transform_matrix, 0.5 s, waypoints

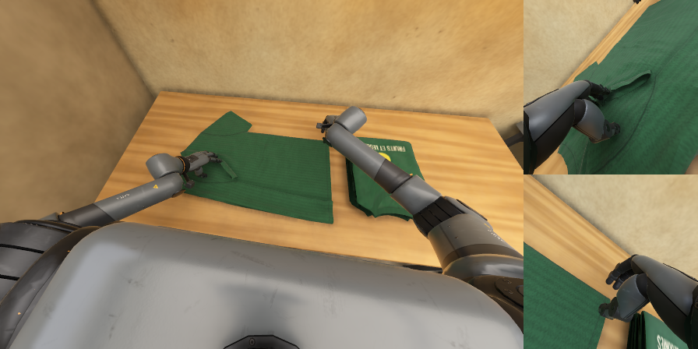R 670 -189 67, 0 0 -100, 100 0 0, 39, tips 17 19 124, 26 75 125, 6 75 125, -15 75 121. L 431 294 21, 4 -2 -100, -93 37 -4, 72, tips 16 -30 124, 30 -117 118, 6 -120 122, -19 -118 117. Base. Head 9 62. Camera 114 10 671, 46 7 -88, 16 -99 0
right matrix: 0.001 1.000 0.003 0.670 1.000 -0.001 0.002 -0.189 0.002 0.003 -1.000 0.067; gripper: 0.039; thumb: 0.017 0.019 0.124; index: 0.026 0.075 0.125; middle: 0.006 0.075 0.125; ring: -0.015 0.075 0.121
left matrix: -0.374 -0.927 0.039 0.431 -0.927 0.373 -0.020 0.294 0.004 -0.044 -0.999 0.021; gripper: 0.072; thumb: 0.016 -0.030 0.124; index: 0.030 -0.117 0.118; middle: 0.006 -0.120 0.122; ring: -0.019 -0.118 0.117
base: 0.000 0.000 0.000
head: 0.156 1.083

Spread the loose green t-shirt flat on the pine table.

right gripper: 0.040; thumb: 0.016 0.019 0.124
left matrix: -0.367 -0.930 -0.023 0.438 -0.930 0.367 0.016 0.291 -0.006 0.027 -1.000 0.025; thumb: 0.016 -0.029 0.124; index: 0.031 -0.117 0.119
